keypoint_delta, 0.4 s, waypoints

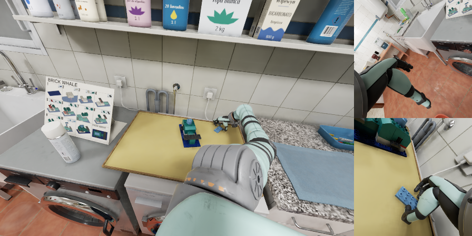R 315 558 633, 0 100 0, -68 0 73, 26, tips 13 12 91, 13 66 92, 5 36 63. L -525 336 -16, 0 100 0, 91 0 -41, 81, tips 13 10 103, 18 -89 104, 3 -90 105. Base. Head -66 36. Camera 1431, 4 61 79, 100 -7 0

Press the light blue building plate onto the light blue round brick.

R499518499504500498497500504t500500500i500500500m500500500 L500500500 B500500500
